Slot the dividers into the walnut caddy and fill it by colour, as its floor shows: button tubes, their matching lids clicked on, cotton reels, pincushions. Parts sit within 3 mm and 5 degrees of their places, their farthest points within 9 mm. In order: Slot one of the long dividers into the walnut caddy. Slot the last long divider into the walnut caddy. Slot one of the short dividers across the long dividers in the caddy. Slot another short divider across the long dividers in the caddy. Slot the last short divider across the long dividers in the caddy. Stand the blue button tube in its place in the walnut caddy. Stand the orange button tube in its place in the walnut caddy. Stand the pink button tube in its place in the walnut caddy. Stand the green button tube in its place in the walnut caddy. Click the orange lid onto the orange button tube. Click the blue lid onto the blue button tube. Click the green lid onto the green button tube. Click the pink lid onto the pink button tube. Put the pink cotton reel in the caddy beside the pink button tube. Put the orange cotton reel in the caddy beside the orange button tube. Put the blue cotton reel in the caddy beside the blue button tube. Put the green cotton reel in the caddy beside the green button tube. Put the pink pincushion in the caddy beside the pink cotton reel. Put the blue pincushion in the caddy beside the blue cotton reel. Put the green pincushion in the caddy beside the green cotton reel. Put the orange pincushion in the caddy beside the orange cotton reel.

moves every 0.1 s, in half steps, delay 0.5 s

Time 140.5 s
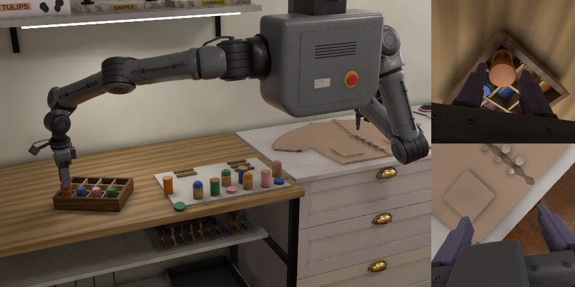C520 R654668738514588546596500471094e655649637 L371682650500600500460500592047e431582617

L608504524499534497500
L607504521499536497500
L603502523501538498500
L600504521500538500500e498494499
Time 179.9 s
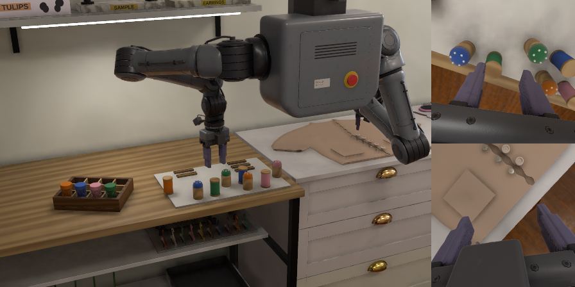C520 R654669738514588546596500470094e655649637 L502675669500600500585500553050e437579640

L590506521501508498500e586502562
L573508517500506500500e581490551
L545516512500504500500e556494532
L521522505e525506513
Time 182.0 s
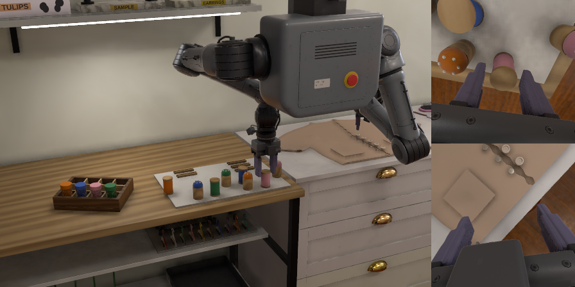C520 R654669738514588546596500471094e656650637 L544690678500600500591500540050e479585682

L500500500500500500500
hold
hold
hold
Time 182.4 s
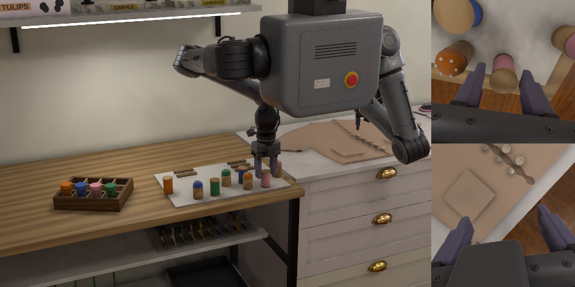C520 R654669738514588546596500471094e655650637 L544691678500600500592500540050e479586682

hold
hold
hold
hold
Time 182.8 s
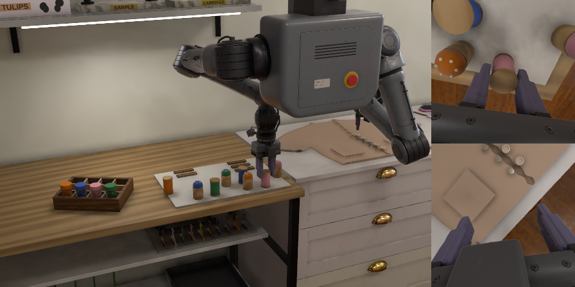C520 R654669738514588546596500471094e655650637 L544691678500600500592500540035e479586682

L500486500
L499470502
L494444501
L487424498
L460424494
L432436489e433440463
L411460487e417452445
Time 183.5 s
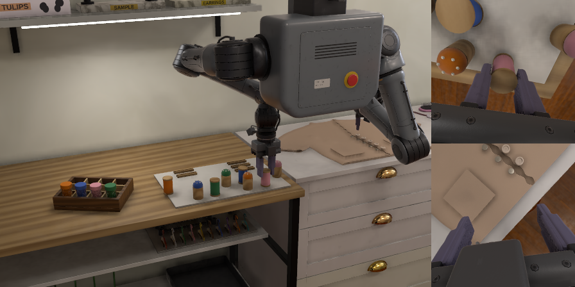C520 R654669738514588546596500471094e655650637 L544689678500600500592500540035e479585682

L401482485
L398494485
L398496485
L398496485
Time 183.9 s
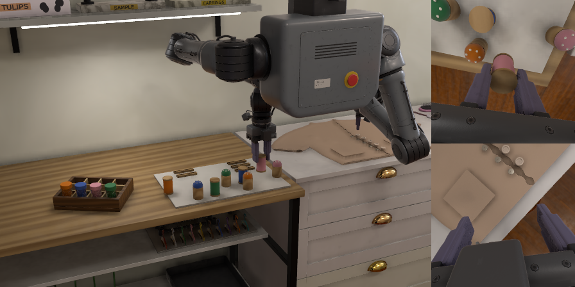C520 R654668738514588546596500471094e655650637 L538674677500600500592500540035e473575680

L397496484e434484398
L395496486e445486396
L397496487e454490395
L397498484
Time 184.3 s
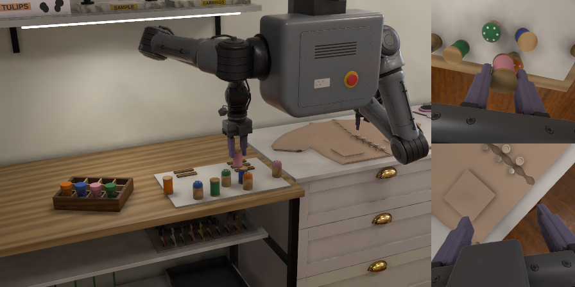C520 R654669738514588546596500471094e655649637 L516670674500600500592500540035e454567665

L398498485e469510393
L398496485e479522398
L395496486e488514409
L395496486
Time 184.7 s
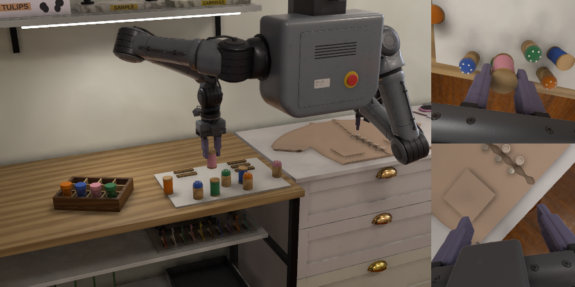C520 R654669738514588546596500471094e655650637 L493669672500600500592500540035e438564643

L397496487
L397496484
L397496484
L397496487
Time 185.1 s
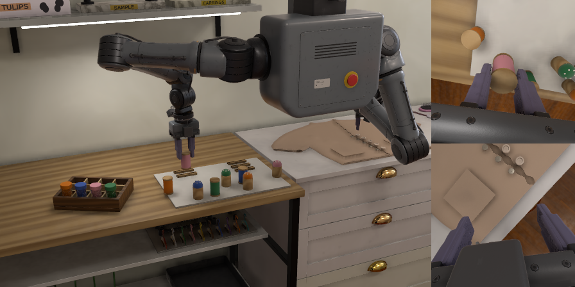C520 R654669738514588546596500471094e655650637 L470668669500600500592500540035e430566619

L397496487
L395496486
L395496486e501494491
L398496485
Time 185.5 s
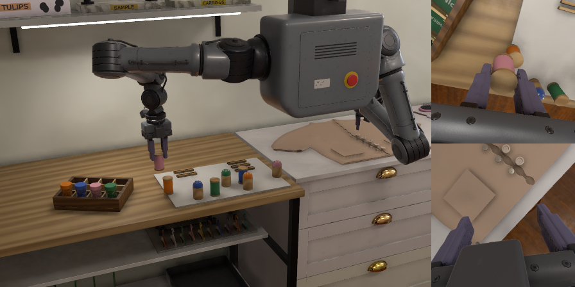C520 R654669738514588546596500471094e655650637 L447667666500600500592500540035e429568602

L399496488
L411500487
L426504490
L455514495
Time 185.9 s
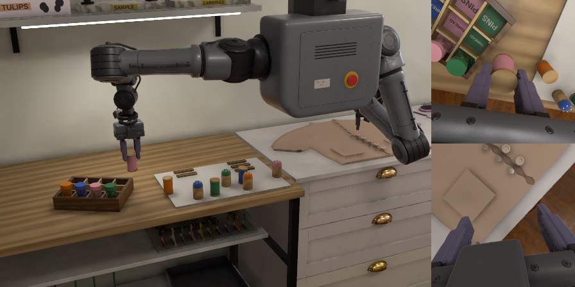C520 R654669738514588546596500471094e655650637 L424666663501600500592499540035e430569596

L481520496
L496514499
hold
hold
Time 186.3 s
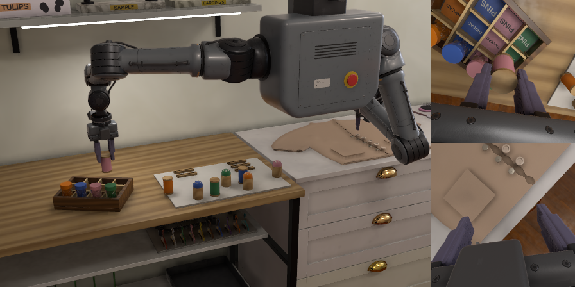C520 R654669738514588546596500471094e655650637 L403666660501600500592499540035e430568598

hold
L500500500
hold
hold
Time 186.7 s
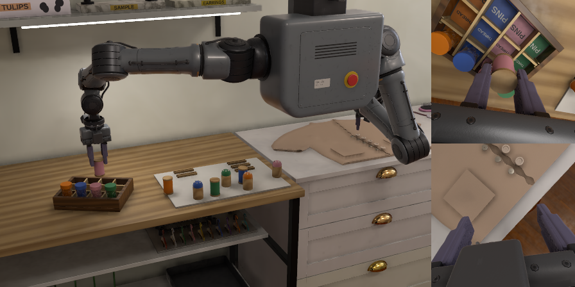C520 R654669738514588546596500471094e655649637 L398669660500600500592500540035e429569601

L500510500
L500522500
L500538500
L500550500e500522514
L500556500
L500556500
L500544500
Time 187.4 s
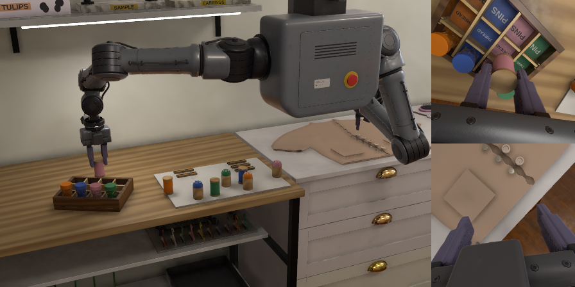C520 R654669738514588546596500471094e655649637 L398671660500600500592500540035e429569601

L500532500
L500524500
L500518500500500500510
hold
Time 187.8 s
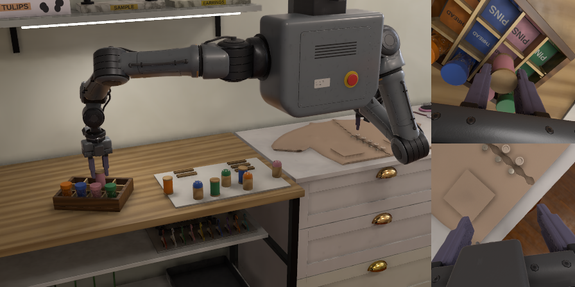C520 R654669738514588546596500471094e655649637 L398682660500600500592500540035e429573604

L500502500
hold
hold
hold
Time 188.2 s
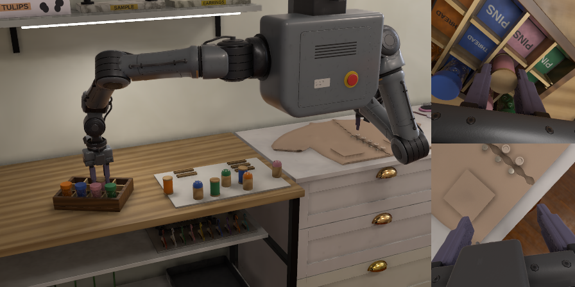C520 R654669738514588546596500471094e655649637 L398689660500600500592500540035e429576608

hold
hold
hold
hold
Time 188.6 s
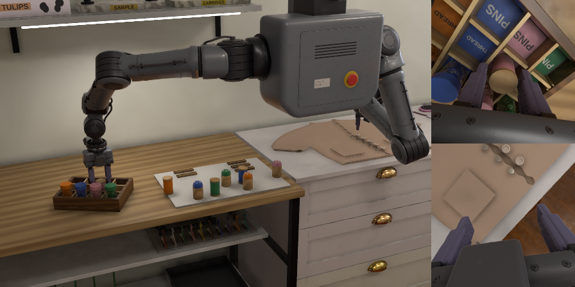C520 R654669738514588546596500471094e655649637 L398689660500600500592500540045e429577608

L500488500
L500472500
L500448500
L504432501500500500505
L521436505
L543454505
L571480510
L589500513
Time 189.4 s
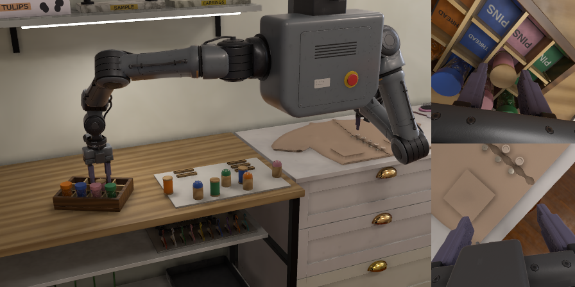C520 R654669738514588546596500471094e655649637 L399685660500600500592500540045e429575607

L597508514
L599508515
L599508515e496498512
L599508515e496494519
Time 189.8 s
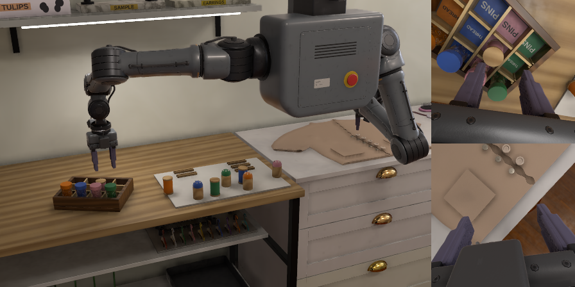C520 R654669738514588546596500471094e655649637 L405673661500600500592500540050e429572600

L599508515
L597508514
L587510512
L568514511
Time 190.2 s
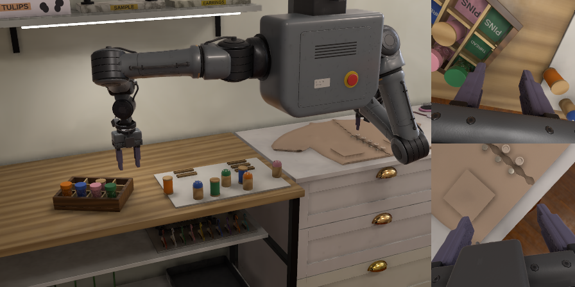C520 R654669738514588546596500471094e655649637 L427674664500600500592500540050e430572598

L541520507
L518522503
L506514499
hold
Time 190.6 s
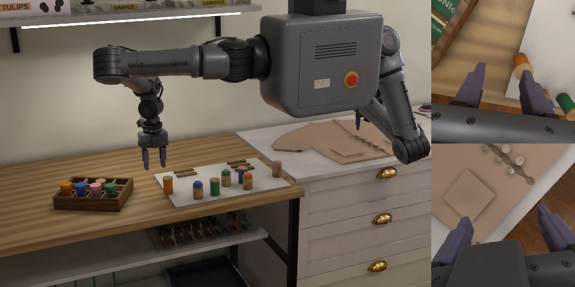C520 R654669738514588546596500471094e656649637 L448676666500600500592500540050e429572604

hold
hold
hold
L498512499
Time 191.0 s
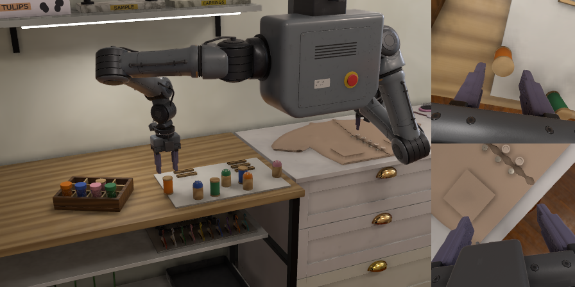C520 R654669738514588546596500471094e656649637 L456680667500600500592500540050e429574610

L498524499
L500536500
L501540503
L500536500
L500524500e501502513
L500512500
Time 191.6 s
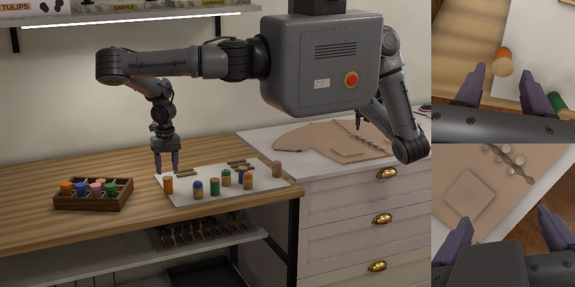C520 R654669738514588546596500471094e656650637 L456681667500600500592500540050e429574610

hold
hold
L499500497500500500482
hold
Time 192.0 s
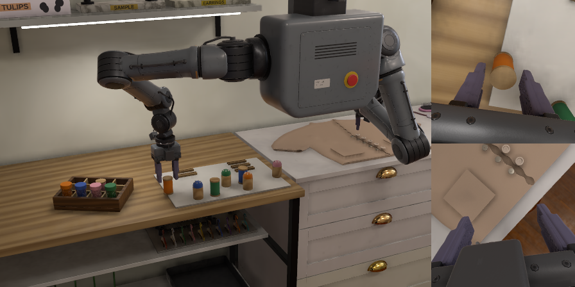C520 R654669738514588546596500471094e656649637 L456689667500600500592500540050e430578613

L500500500
hold
hold
hold
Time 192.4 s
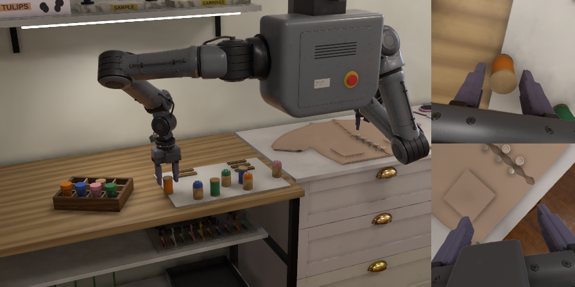C520 R654669738514588546596500471094e655649637 L456691667500600500592500540050e430577614

hold
L500500500500500500497
L500500500500500500497
L500500500500500500497
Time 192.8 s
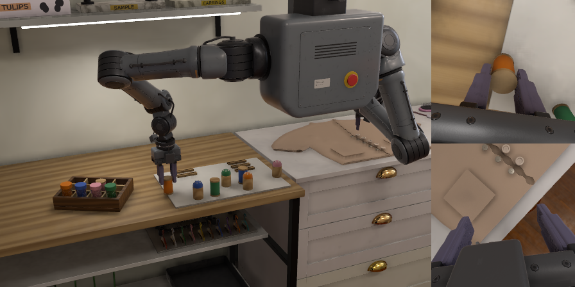C520 R654669738514588546596500471094e655649637 L456691667500600500592500540035e430577614

L500500500500500500497
L500500500500500500497
L500500500500500500497
L500498500500500500497
L500488500500500500497
L497472501500500500497
L493448500500500500497
L483428500500500500497
L462422498500500500497
L442426496500500500497
L423444495500500500497
L410464493498500499497
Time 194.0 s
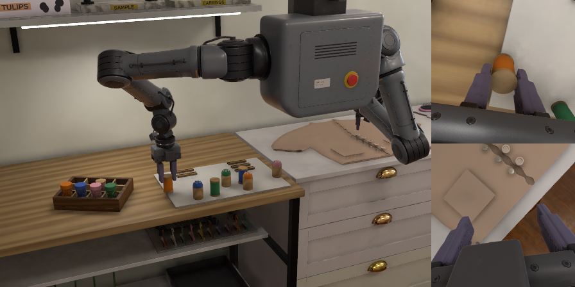C520 R654669738514588546596500471094e655649637 L456688667500600500592500540035e430576613

L402482493498500499497
L400492494499500502497
L400498494499500502497
L400498494500500500497e500492507
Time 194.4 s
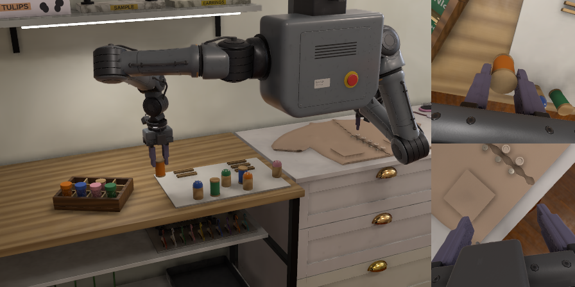C520 R654669738514588546596500471094e655650637 L448672667500600500592500540035e429571603

L400498494e499492516
L400496494501500503497e498496520
L400498494e497498529
L398498493e497498539
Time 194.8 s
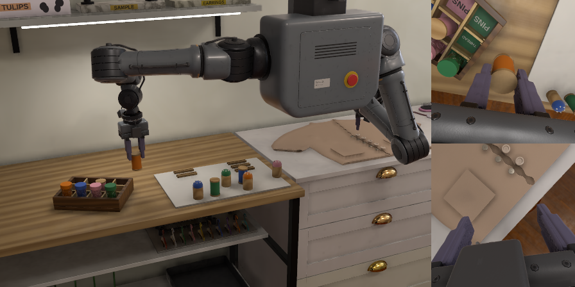C520 R654669738514588546596500471094e655650637 L427666666500600500592500540035e430570598

Re496500499 L398496493e500500553
L401496495e503504566
L413502496e504510571
L430508495
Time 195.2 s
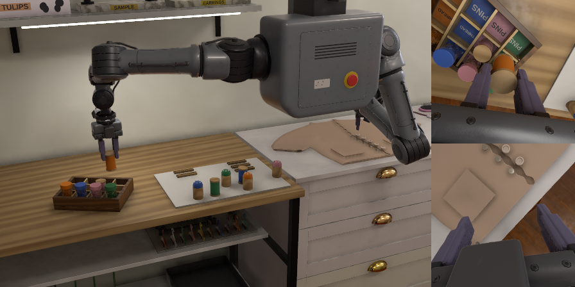C520 R654669738514588546596500471094e656650637 L405666665501600500592500540035e429569602

L458514498
L481520499
L494514498
hold
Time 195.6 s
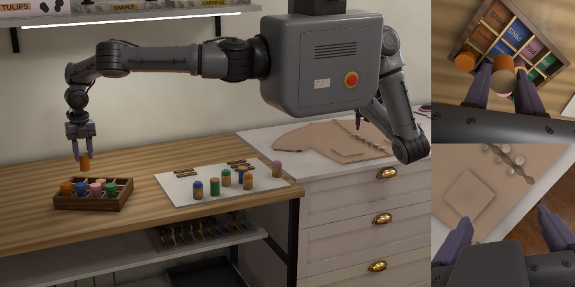C520 R654669738514588546596500471094e656650637 L383665664500600500592500540035e430570614

hold
hold
hold
L500510500
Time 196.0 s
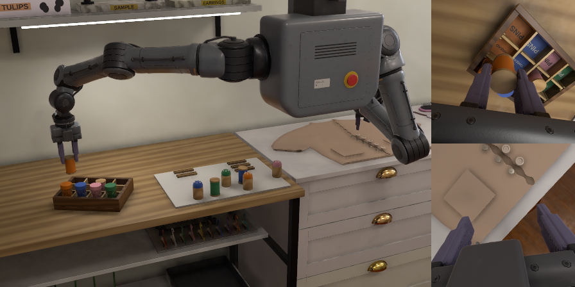C520 R654669738514588546596500471094e655649637 L372668663500600500592500540035e431574625

L500522500
L502540501
L500552500
L500558500
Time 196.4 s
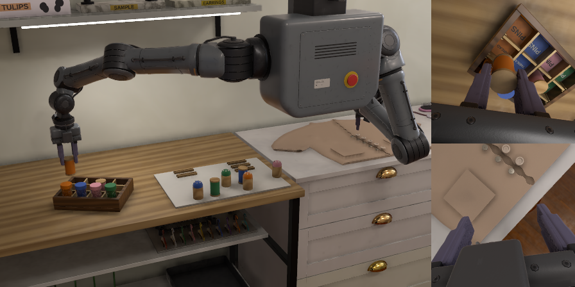C520 R654669738514588546596500471094e655649637 L372669663500600500592500540035e431574625

L500556500
L500544500
L499532502
L497524501
